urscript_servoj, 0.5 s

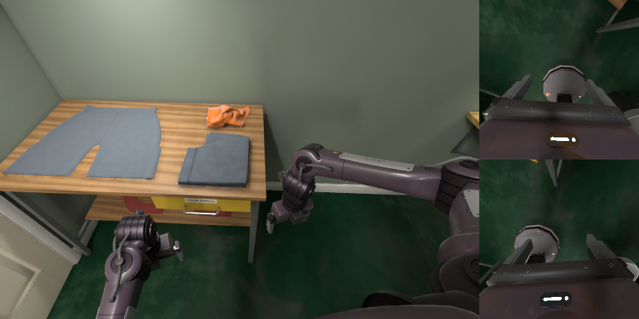R joints 48 58 -73 95 -71 -23 120, 416 -298 880, 0 0 -100, 0 -100 0, 110. L joints 0 0 -20 97 3 -96 17, 431 103 877, 0 0 -100, 0 -100 0, 110. Torso joints 866. Base. Head -20 47. Camera 130 -30 1577, 64 -23 -74, -35 -94 0
servoj([0.8304, 1.0185, -1.2770, 1.6634, -1.2366, -0.3950, 2.0909]) # right
rq_move(0) # right
servoj([-0.0050, 0.0082, -0.3406, 1.6898, 0.0519, -1.6802, 0.2892]) # left
rq_move(0) # left
set_torso([0.866])
set_base([0.000, 0.000, 0.0000])
set_head([-0.3538, 0.8228])

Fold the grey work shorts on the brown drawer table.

servoj([0.8347, 1.0220, -1.2731, 1.6711, -1.2469, -0.3913, 2.0976]) # right
servoj([-0.0003, 0.0081, -0.3421, 1.6971, 0.0538, -1.6935, 0.2888]) # left
set_torso([0.843])
